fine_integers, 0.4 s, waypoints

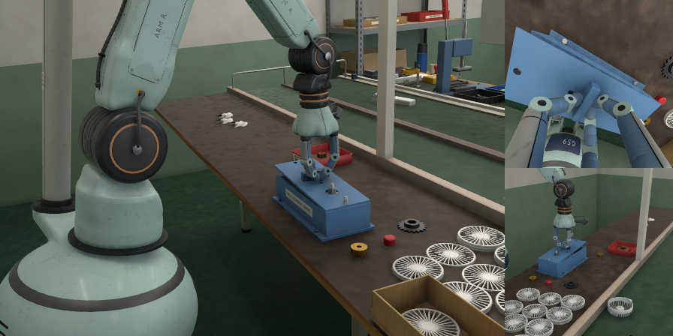R 368 -20 91, 0 -2 -100, -26 -97 2, 5, tips 0 -18 144, 5 5 146, -4 5 145. Camera -306 -776 466, 53 78 -33, 82 -58 -7
36764,-2026,9144,30947,-4092,15,539,0,-1807,14388,505,510,14575,-429,531,14529

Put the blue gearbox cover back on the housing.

36726,-2013,8191,30959,-4079,-8,2536,0,478,13127,-2373,-1423,11808,2421,-1426,11772
